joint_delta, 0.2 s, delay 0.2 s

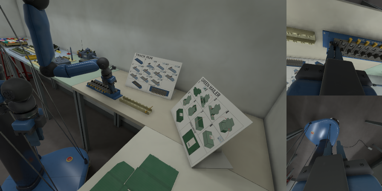R joints 2 -42 143 0 -101 -2, 183 -219 88, 0 0 -100, 0 -100 0, 18. L joints 1 -8 114 -15 -92 -134, 429 283 62, 22 27 -94, -77 64 0, 7. Torso joints 719. Base. Camera 515 -646 547, 14 86 -49, 99 -10 9

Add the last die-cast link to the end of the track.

L500499499500502501513
